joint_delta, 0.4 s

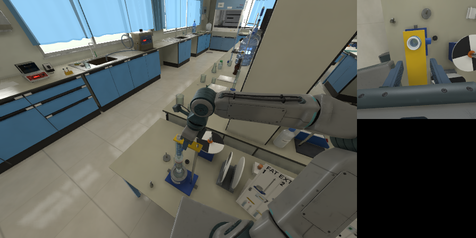R joints 42 45 116 123 -41 72 9, 315 246 421, 4 18 -98, 98 -18 0, 53. Torso joints 564. Base. Camera 2 178 842, 70 25 -67, 34 -94 0

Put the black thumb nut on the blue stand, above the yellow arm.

R494505499422511566437503 B500500500
